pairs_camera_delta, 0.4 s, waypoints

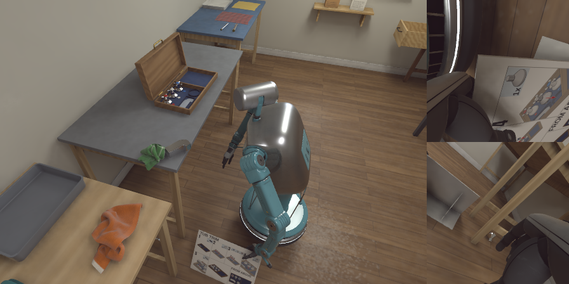R 97 169 1911, -17 83 52, -59 34 -73, 40, tips 15 9 125, 15 84 125, 7 44 74. L 192 695 1587, -74 58 35, -28 21 -94, 24, tips 16 -27 124, 21 -66 125, 4 -66 125. Base. Camera 1824, 1 -72 -69

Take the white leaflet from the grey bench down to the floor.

R: grip=-1 thumb thumb_x=+0 thumb_y=+0 thumb_z=+0 index index_x=+0 index_y=+0 index_z=+0 middle middle_x=+0 middle_y=+0 middle_z=+0 | L: position x=-3 y=+11 z=+3 grip=-1 thumb thumb_x=+0 thumb_y=+0 thumb_z=+0 index index_x=+0 index_y=+0 index_z=+0 middle middle_x=+0 middle_y=+0 middle_z=+0 | base forward=+0 left=+0 turn_left=+0.0
